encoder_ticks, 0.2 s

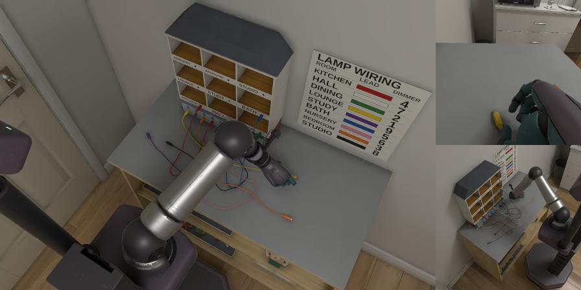R joints 19 64 17 91 91 -58 8, 582 -203 27, 45 -22 -87, -45 -89 0, 11, tips 17 29 107, 17 66 108, 6 44 74, -10 40 66, -22 39 60. Torso joints 734. Base. Camera -88 -370 1327, 43 30 -85, 51 -86 -5
2260,2777,2241,3078,3084,1392,2139,11,17,29,107,17,66,108,6,44,74,-10,40,66,-22,39,60,734,0,0,2048

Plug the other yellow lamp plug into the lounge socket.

2266,2814,2234,3028,3079,1402,2118,21,16,22,108,16,72,108,6,44,74,-10,40,66,-21,39,59,734,0,0,2048
